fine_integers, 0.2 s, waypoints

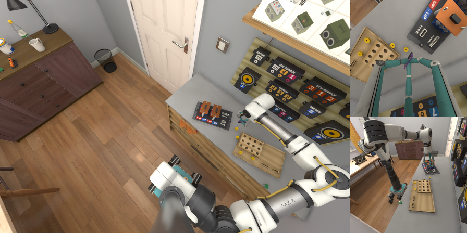R 617 -103 155, 12 -5 -99, 92 39 9, 0, tips 0 -6 199, 5 3 198, -4 3 199. Base. Camera 50 30 1045, 31 26 -92, 63 -77 -1
61721,-10317,15511,16643,25122,390,0,0,-565,19898,453,334,19840,-443,313,19864,0,0,0

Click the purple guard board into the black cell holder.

64543,-3353,15572,16710,24758,625,2586,0,1553,18985,-1453,-1445,18742,1565,-1466,18667,-5,-14,0
